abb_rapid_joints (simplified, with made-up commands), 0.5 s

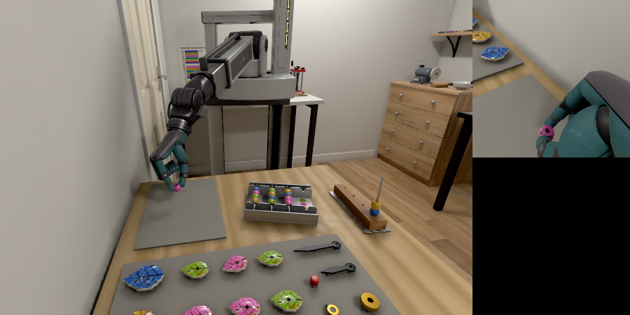R joints 18 76 80 -1 -34 42, 709 -180 65, 30 30 -90, 65 -76 -4, 0, tips 15 37 121, 16 64 122, 7 33 79, -8 30 72, -16 30 62. Torso joints 683. Camera 1247 -14 372, -92 -3 -40, -2 100 -2
MoveAbsJ [17.7,75.6,79.9,-1.3,-33.7,41.8], v10, fine, tool0;
g_MoveTo 0.0;
Set_thumb [15.2,36.6,120.7];
Set_index [15.5,63.8,122.4];
Set_middle [6.8,32.9,79.2];
Set_ring [-8.0,29.6,71.6];
Set_little [-16.3,30.4,62.2];
Set_torso [683.0];

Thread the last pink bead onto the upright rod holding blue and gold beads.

MoveAbsJ [4.6,80.7,81.0,-15.3,-47.3,67.0], v300, fine, tool0;
g_MoveTo 0.2;
Set_thumb [16.1,45.3,117.6];
Set_index [16.6,55.0,120.6];
Set_middle [6.9,31.3,72.8];
Set_ring [-8.0,28.4,65.2];
Set_little [-16.3,30.3,58.5];
